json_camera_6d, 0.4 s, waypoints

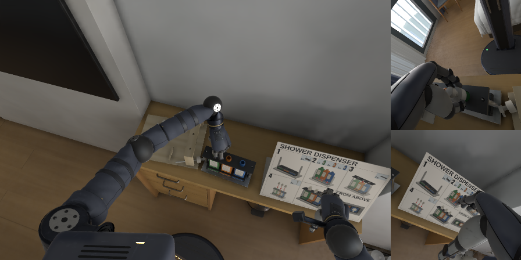R 382 255 805, 6 46 89, 42 -81 40, 96, tips 15 -12 123, 21 106 124, 4 106 125, -13 107 122, -28 104 102. L 86 90 1075, 5 45 89, -25 -86 45, 23, tips 15 -26 124, 24 -64 125, 6 -65 125, -10 -40 60, -21 -39 55. Base. Camera 1995, -6 -46 -89
{"right": {"position": [0.382, 0.255, 0.805], "rotation": [-0.904, -0.354, 0.240, 0.424, -0.815, 0.396], "gripper": 0.096, "thumb": [0.015, -0.012, 0.123], "index": [0.021, 0.106, 0.124], "middle": [0.004, 0.106, 0.125], "ring": [-0.013, 0.107, 0.122], "little": [-0.028, 0.104, 0.102]}, "left": {"position": [0.086, 0.090, 1.075], "rotation": [-0.968, 0.242, -0.069, -0.247, -0.857, 0.453], "gripper": 0.023, "thumb": [0.015, -0.026, 0.124], "index": [0.024, -0.064, 0.125], "middle": [0.006, -0.065, 0.125], "ring": [-0.010, -0.040, 0.060], "little": [-0.021, -0.039, 0.055]}, "base": [0.000, 0.000, 0.000]}

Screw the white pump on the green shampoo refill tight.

{"right": {"position": [0.382, 0.255, 0.805], "rotation": [-0.904, -0.353, 0.241, 0.424, -0.815, 0.396], "gripper": 0.096, "thumb": [0.015, -0.012, 0.123], "index": [0.021, 0.106, 0.124], "middle": [0.004, 0.106, 0.125], "ring": [-0.013, 0.107, 0.122], "little": [-0.028, 0.104, 0.102]}, "left": {"position": [0.085, 0.092, 1.076], "rotation": [-0.780, 0.572, -0.254, -0.624, -0.679, 0.387], "gripper": 0.008, "thumb": [0.016, -0.039, 0.121], "index": [0.023, -0.058, 0.123], "middle": [0.006, -0.057, 0.122], "ring": [-0.010, -0.041, 0.057], "little": [-0.021, -0.040, 0.052]}, "base": [0.000, 0.000, 0.000]}
